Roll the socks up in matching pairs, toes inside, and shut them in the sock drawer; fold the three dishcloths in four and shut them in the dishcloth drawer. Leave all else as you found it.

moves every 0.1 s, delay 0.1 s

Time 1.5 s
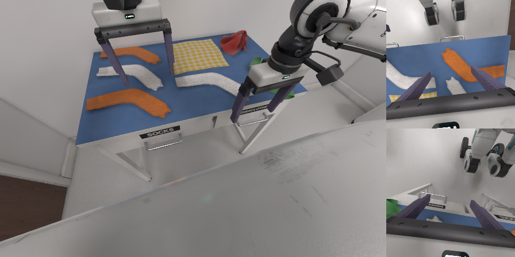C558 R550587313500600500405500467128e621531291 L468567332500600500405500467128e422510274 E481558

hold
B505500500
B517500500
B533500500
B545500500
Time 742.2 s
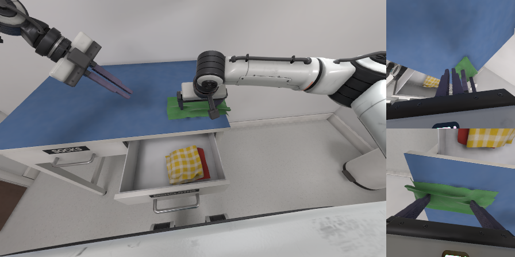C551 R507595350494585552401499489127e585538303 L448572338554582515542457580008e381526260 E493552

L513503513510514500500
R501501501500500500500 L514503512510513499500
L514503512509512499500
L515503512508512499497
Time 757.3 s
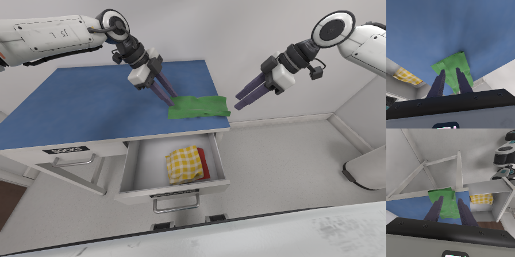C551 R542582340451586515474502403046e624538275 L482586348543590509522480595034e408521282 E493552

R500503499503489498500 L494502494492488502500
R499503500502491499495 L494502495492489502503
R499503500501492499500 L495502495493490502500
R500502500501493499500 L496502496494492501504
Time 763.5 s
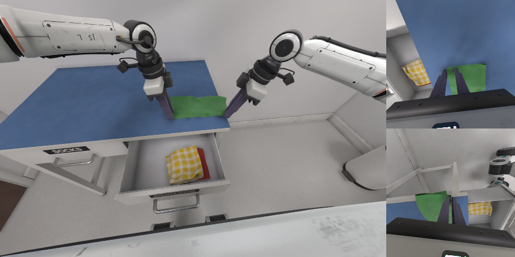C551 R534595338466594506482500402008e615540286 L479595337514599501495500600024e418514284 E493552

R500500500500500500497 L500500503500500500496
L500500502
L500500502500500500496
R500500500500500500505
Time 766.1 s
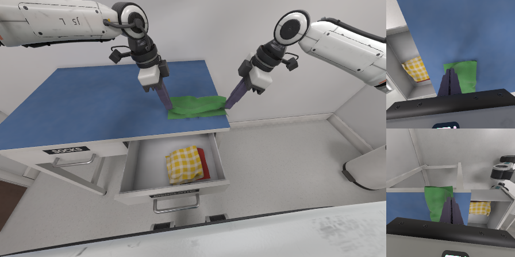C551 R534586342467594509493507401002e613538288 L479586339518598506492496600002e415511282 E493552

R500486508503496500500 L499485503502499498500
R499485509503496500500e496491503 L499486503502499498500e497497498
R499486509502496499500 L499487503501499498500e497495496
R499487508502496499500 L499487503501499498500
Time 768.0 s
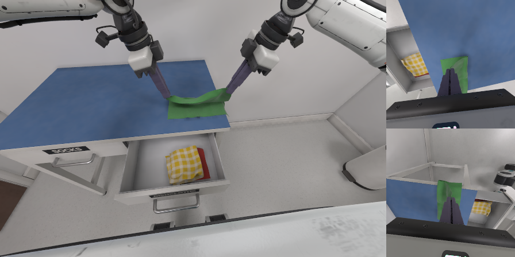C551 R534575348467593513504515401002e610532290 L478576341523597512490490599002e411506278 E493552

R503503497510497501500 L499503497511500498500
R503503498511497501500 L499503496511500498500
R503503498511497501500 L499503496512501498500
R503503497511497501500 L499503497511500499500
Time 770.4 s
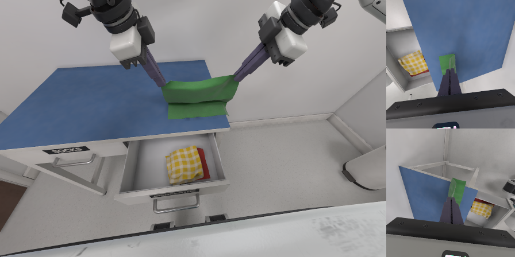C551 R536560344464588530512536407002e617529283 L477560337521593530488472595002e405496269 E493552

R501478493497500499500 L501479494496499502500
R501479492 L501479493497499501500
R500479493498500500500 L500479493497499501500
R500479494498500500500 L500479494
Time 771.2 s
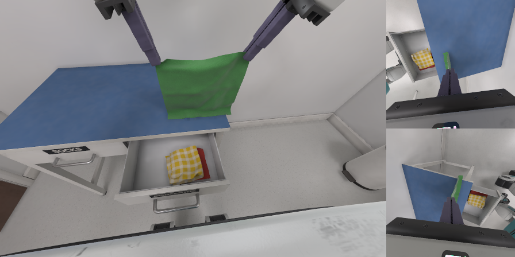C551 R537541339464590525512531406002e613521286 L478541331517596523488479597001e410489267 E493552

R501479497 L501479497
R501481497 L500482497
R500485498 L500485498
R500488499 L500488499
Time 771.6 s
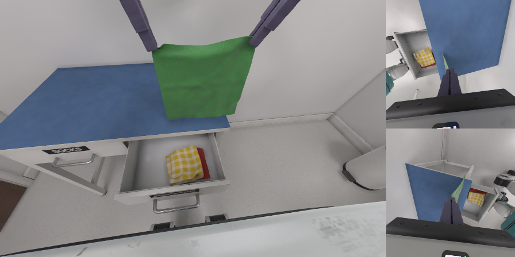C551 R537531337464590525512531406002e611516286 L478531330517596523488479597001e413485265 E493552

R500493499 L500492499
hold
R500499500
hold
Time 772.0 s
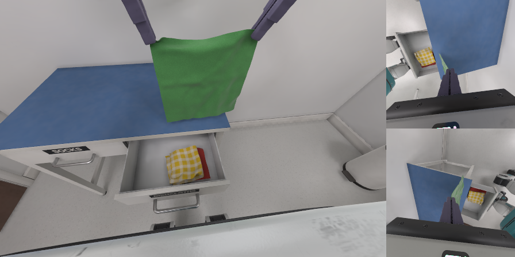C551 R537528337464590525512531406002e610514287 L478528329517596523488479597001e414484264 E493552

hold
hold
hold
hold
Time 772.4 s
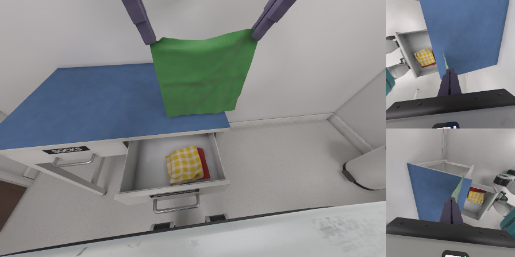C551 R537528337464590525512531406002e610514287 L478528329517596523488479597001e414484264 E493552

hold
hold
hold
hold
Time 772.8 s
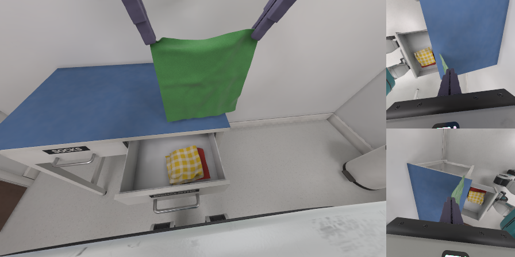C551 R537528337464590525512531406002e610514287 L478528329517596523488479597001e414484264 E493552

hold
hold
hold
hold
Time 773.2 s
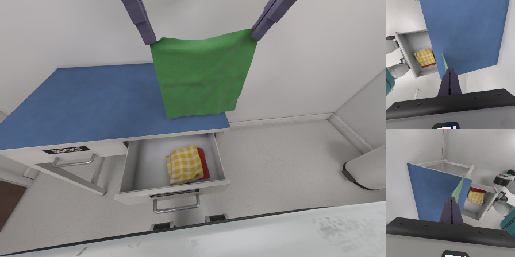C551 R537528337464590525512531406002e610514287 L478528329517596523488479597001e414484264 E493552

hold
R499502501 L499501501
R498505501 L498503501
R497507501 L498504502
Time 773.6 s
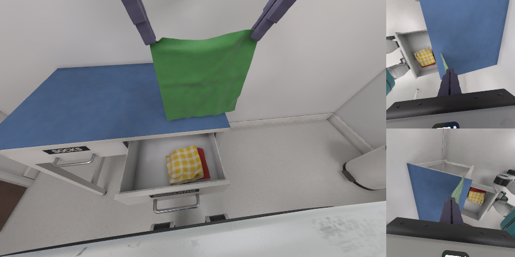C551 R537529337464590525512531406002e610514287 L477529330517596523488479597001e414484264 E493552

R497508502 L498504502
R497509503 L497505503
R498509503 L497506503
R498508504 L499507504
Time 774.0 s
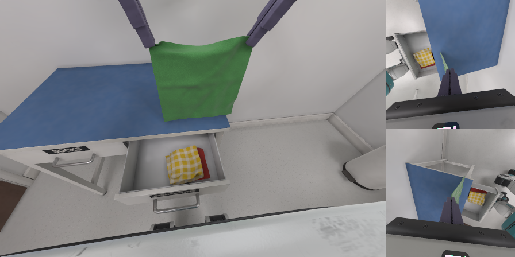C551 R536533338464590525512531406002e610516287 L476531331517596523488479597001e413485265 E493552

R499508506 L500508505
R499510507 L499509507
R499510508 L499510508
R499509509 L499510509
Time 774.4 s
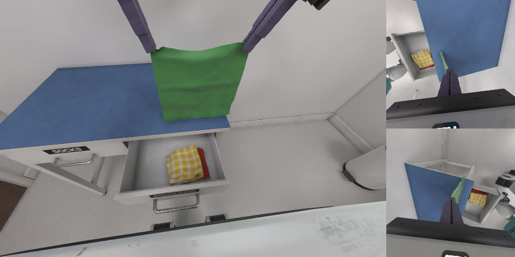C551 R535537341464590525512531406002e610518288 L476535333517596523488479597001e412487266 E493552

R499510509 L499510509
R499511510 L499511510
R499511510 L499511511
R498512512 L498512512
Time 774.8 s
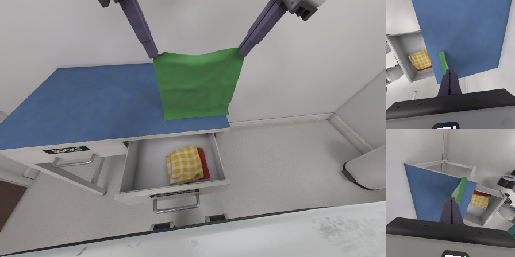C551 R535541345464590525512531406002e609520289 L475539338517596523488479597001e413489269 E493552

R498512513 L498512512
R498511513e498502502 L498512513
R499511513 L499511514
R499512513 L499511514
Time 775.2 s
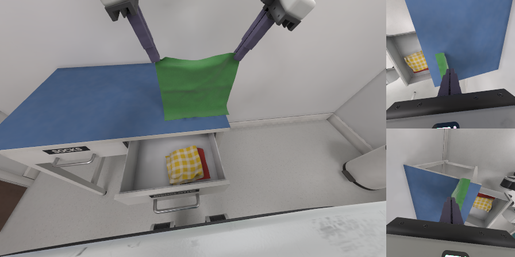C551 R534547351464590525512531406002e608522290 L475545343517596523488479597001e414492272 E493552

R498512514 L498512513
R498511513 L498512513
R498511513 L498511513
R499511513 L498511513
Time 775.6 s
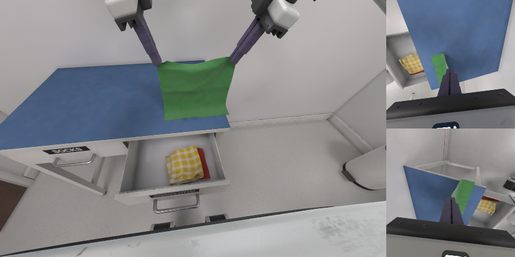C551 R533552357464590525512530406002e606524292 L474550349517596522488479597001e416496275 E493552

R499511513 L498511513
R498512513 L499511513
R498511513 L499511513
R499511512 L498511512
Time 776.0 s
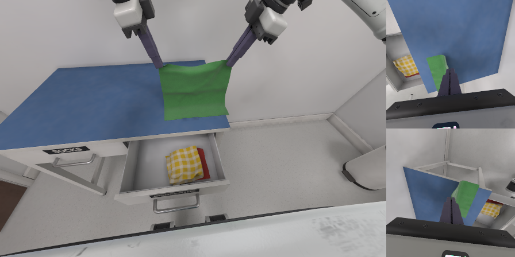C551 R532557363464590525512531406002e603526294 L473555355517596522488479597001e419499278 E493552

R499511511 L499511512
R498511512 L499511512
R498511513 L498512512
R499512512 L498512512
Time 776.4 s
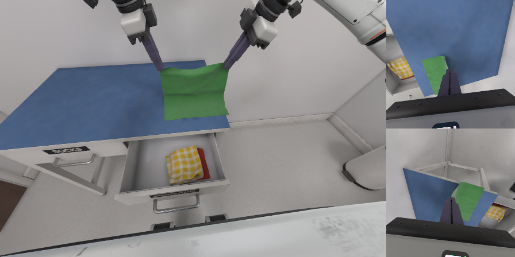C551 R532562368464590525512531406002e600528296 L472560360517596522488479597001e422503281 E493552

R499512511 L498513512
R499510510 L499510510
R499508507 L499508507
R499504503 L499504504
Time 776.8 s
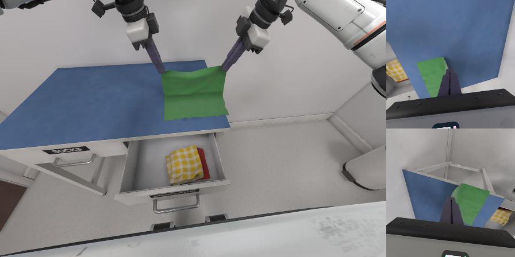C551 R531567372464590525512531406002e597530298 L472565365517596522488479597001e425507284 E493552

R500501501
hold
hold
hold
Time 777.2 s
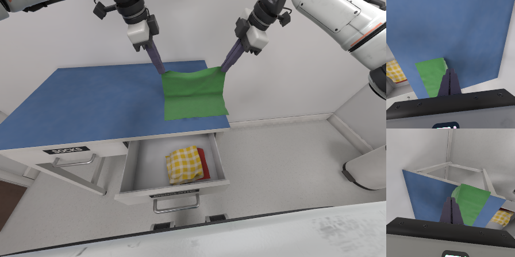C551 R531568373464590525512531406002e597530298 L472566366517596523488479597001e425508284 E493552

R500500500
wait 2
R500501498 L500501497
R500502494501500500500e508498496 L501502493501500499500
R500503491502500500500 L501504490502500499500
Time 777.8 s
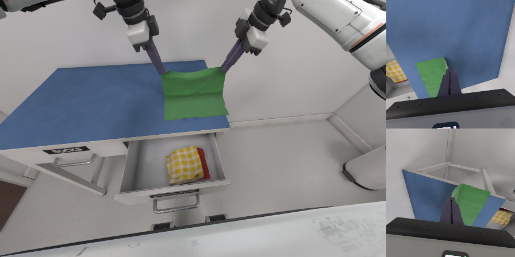C551 R531568373464590525512531406002e597530298 L472566365517596523488479597001e425508284 E493552

R500503490503499501500 L501505487502500499500
R501505490503499501500 L501505486502501499500
R501505489502500501500 L501505486502501499500
R500506487502500500500 L500506486
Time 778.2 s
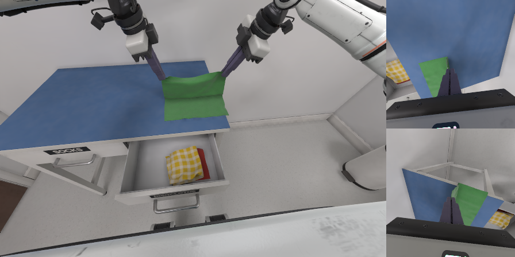C551 R531570368464588529512536407002e603532295 L472569359519595526488475596001e417506281 E493552

R501506487502500500500 L500507486501500499500
R501507487502500501500 L501508486502500499500
R501508486502499501500 L501509486502500499500
R501509486502499500500 L501509485501501499500
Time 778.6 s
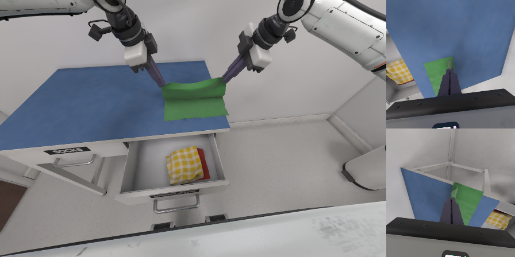C551 R532574362463587532512539409002e609534291 L472573353520594529488473595001e410505277 E493552

R500509486503500500500 L501509486501501499500
R501510487503500500500 L501510487502500499500
R501510488503500501500 L501511488502500499500
R500511489502499501500 L501512488502500499500
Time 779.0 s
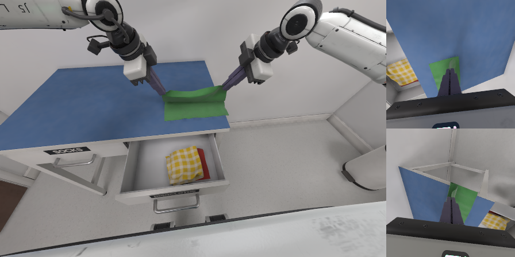C551 R532578356463585536512543411002e614537287 L473577347521592532488470595001e405505274 E493552

R500512490502499500500 L500512488502501499500
R500512490503500500500 L500513489502501499500e494499493
R500513490504500501500e510503490 L500514490502500499500e495499494
R501513490504500501500 L500514490502500499500
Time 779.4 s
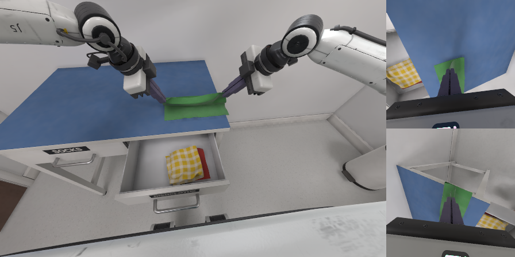C551 R532582352462583540512547413002e618539283 L473582342523591535488467594001e402504272 E493552

R500513490503500501500 L500515490503500499500
R500516491503500500500 L500516490
R500514493503500500500 L501515491502501499500
R501512494 L501514493
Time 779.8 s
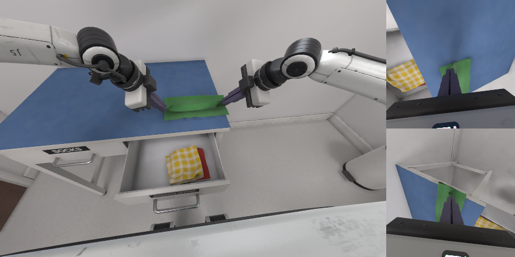C551 R532589348461581544511552415002e622540279 L473588337524589538487464592001e399505270 E493552

R501511495 L500512495
R501509497 L500509497
R500507498 L500507498
R500504499 L500505498
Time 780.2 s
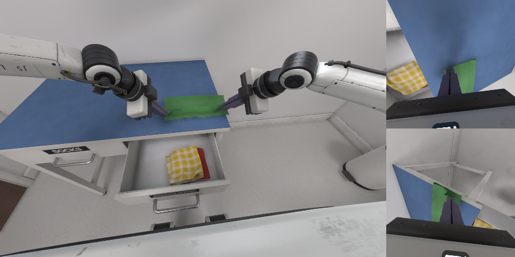C551 R533593346461580545511553416002e623542277 L473593336525589539488463592001e398507270 E493552

hold
R500500500
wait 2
R501500499501499501500 L500499500500500499500
R501500499502499501500 L499499500500500498500
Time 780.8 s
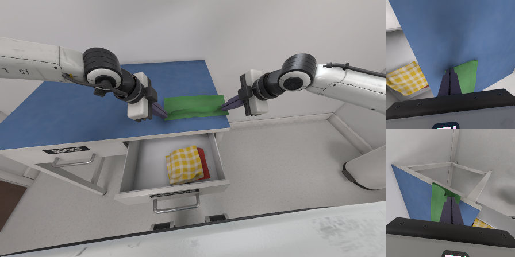C551 R533594346461580545511552416002e623542277 L473594335525589539488463592001e398507271 E493552

R501500499503500501500 L499500499500501498500
R501500499503500501500 L499501499500501497500
R502500499503499501500 L499500499500501497500
R502500498503499502500 L499500499500501498500
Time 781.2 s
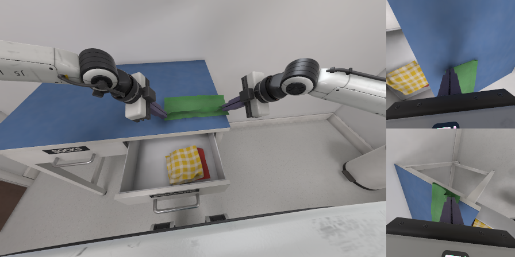C551 R533594345460578548511556418002e625543274 L473594335528588539487463592001e396509269 E493552

R501500497 L500500498500501498500
R501500497502500501500 L500500497500501498500
R500500497503499501500 L500501497500501498500
R500500497 L501501497500501498500
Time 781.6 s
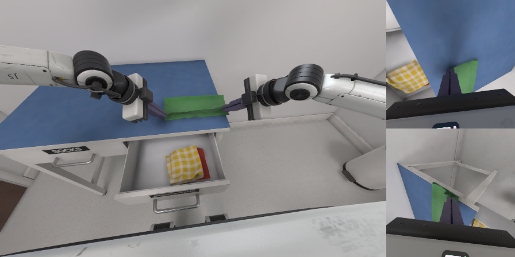C551 R534594344457575550510559420002e627543271 L473594334532587538487464592001e393510268 E493552

R501500497501500501500 L501501497500501498500
L500500497
R500500499501500500500
hold
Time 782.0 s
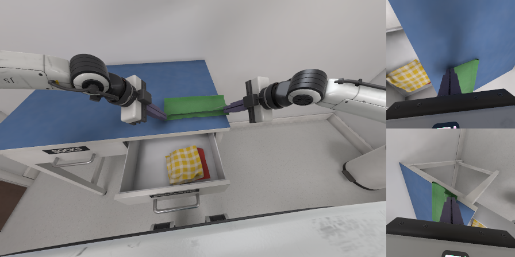C551 R534594343456574552510561421002e628543270 L473594333535586538488464593001e392511267 E493552

hold
hold
R500499500500500500510 L500500500500500500510
L500499500
R500499500
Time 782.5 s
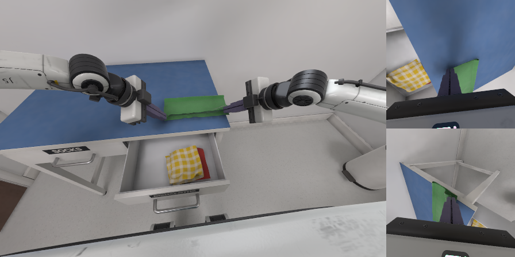C551 R534594343456573552510561422002e628543270 L473594333535586538488464593001e392511267 E493552

R500499500 L500499500
hold
hold
R501500499497500499500 L501500499498500500500
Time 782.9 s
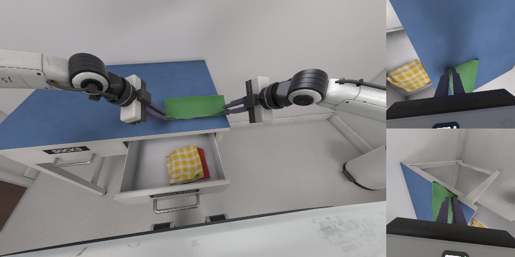C551 R534593343456573552510561422012e628543270 L473594333535586538488464593011e392511267 E493552

R501501498492500498500 L501500498497499500500
R499501496487501497500 L501501496495499501500
R500501495484501496500 L501501495493499502500
R500502493482500495500 L502501494493499502500
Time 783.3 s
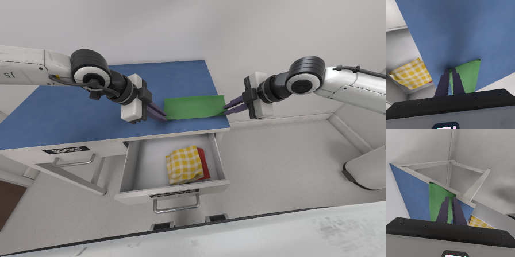C551 R534594341460582541511549414012e626542273 L474594331533588533487470594011e393511268 E493552

R500502493482500496500 L503500493493500502500
R500500493486501497500 L502500493494500501500
R501499493491501497500 L502500494496499501500
R501496494496500498500 L502496494
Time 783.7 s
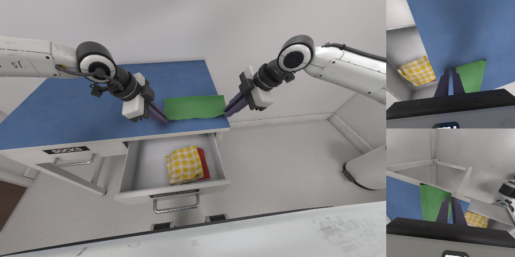C551 R534594338465591520513526404012e620541281 L474594328531592524487479597011e395510270 E493552

R501492495 L501491495
R501489495 L500488496
R500488496500500500497 L501488497500500500503
R497490500 L504491501e504493500
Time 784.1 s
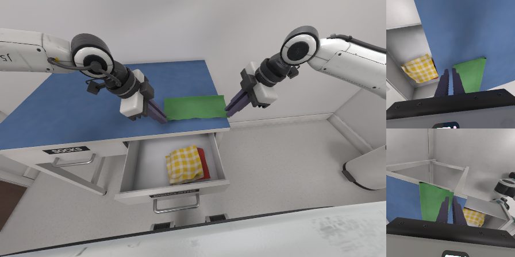C551 R535590336466592518514524404012e619539282 L475590326531592524486479597011e395508269 E493552

R493493505500500500497 L508494506500500500497
R488496508e490495511 L512496512
R484497509500500500497 L514496516500500500496
R482497510 L516497518
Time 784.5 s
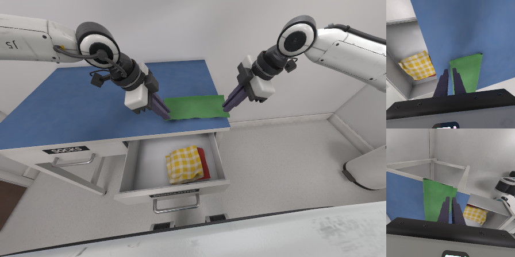C551 R531587338466592518514524404008e617537285 L478587329530592524486479597014e398506271 E493552

R482498511 L516498518500500500496
R482501511 L514501517500500500497
R482503511 L512503517500500500497
R481505511 L512504517501500499497
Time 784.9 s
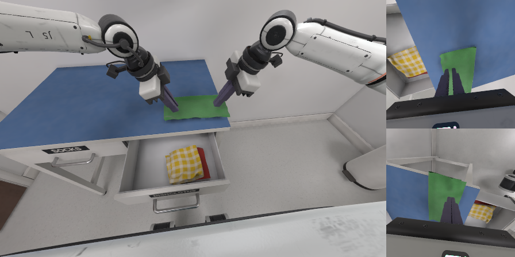C551 R522586343466592518514524404000e609536291 L486586338530592523487480597010e406507276 E493552

R482506512 L511506516
R485506510 L509505514
R488504507 L507504510500500500497
R494502504 L504502505
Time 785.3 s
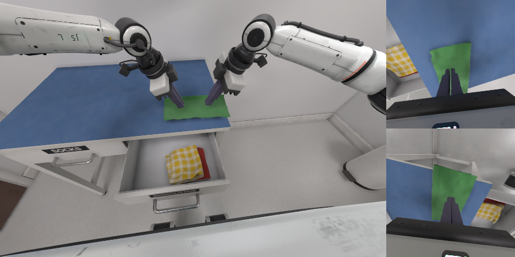C551 R515589347466592518514524404000e602537296 L490589344531592524487480597005e412511281 E493552

L501501502
hold
hold
hold
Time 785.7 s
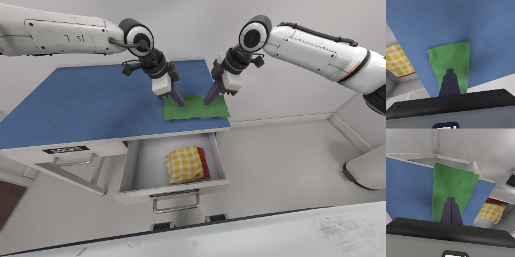C551 R514589348466592518514524404000e601538297 L491589345531592524487480597000e414511282 E493552

hold
R504498501497503502507 L492491498500500500507
R509496503495505504508 L484483495500500500510
R512495504494506505500 L479480494
R514495503493507506510 L478483494500500500505
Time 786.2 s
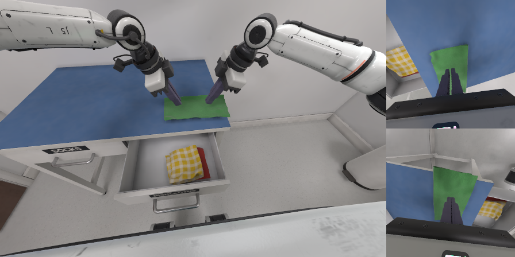C551 R517588349463592516508520402000e602538296 L486584344531592524487479597010e411510280 E493552

R515495504492509507500 L477489495e483493489
R516495504492509507503 L477494496499500500500
R517494505492509508500 L476496496
R517496504491509508503 L475497495499500500500
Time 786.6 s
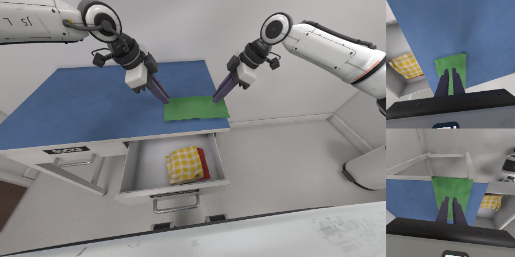C551 R524586351455589510493508401013e607540293 L476581342531592524487480597011e402508274 E493552

R516497504491510508500 L474496495498499499500
R515498504491510507503 L474496495498499499504
R515499504491510507500 L473497495498500499500
R515500504490510508503 L473497496498500499505
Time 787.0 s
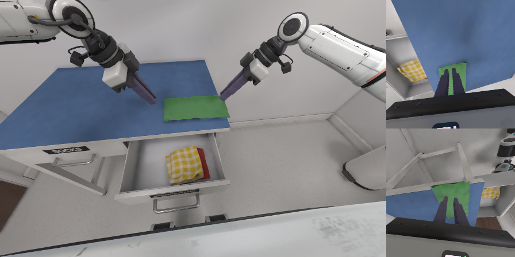C551 R531585353446584505478492403019e611542289 L464579339532592522486482597011e394509269 E493552

R515501503490510509500 L472498496497499499500
R515501503490510509500 L472498495497499499506
R515501504490511508500 L472498494497499499500
R514502504490511508505 L473498495497499498500
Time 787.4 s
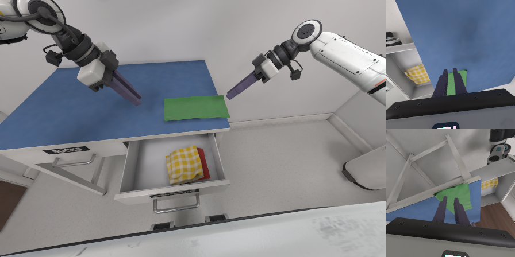C551 R538585354435576502465473410022e614544286 L451578337534592519484486598017e387512263 E493552

R515502504490511509500 L473498496498499498500
R515502503489511509503 L473498496498499499500
R513502503489511509500 L474498495497500499500
R512502503490511509503e507503492 L474499496497500498504
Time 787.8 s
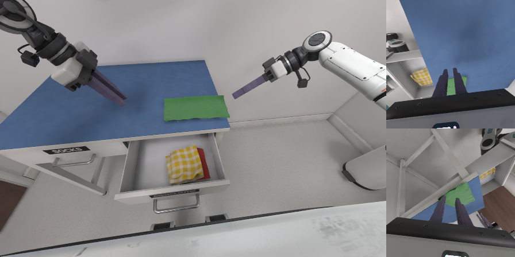C551 R544586356426567502456454423030e617547283 L439577335536592516482490598017e382514257 E493552

R511503502490511509500e508503490 L475499496497499498500
R510503502490511509503 L476499495497499499505
R508504502490510508500 L478499496497499499500e496499493
R506503502491510508500 L479499497497499499500
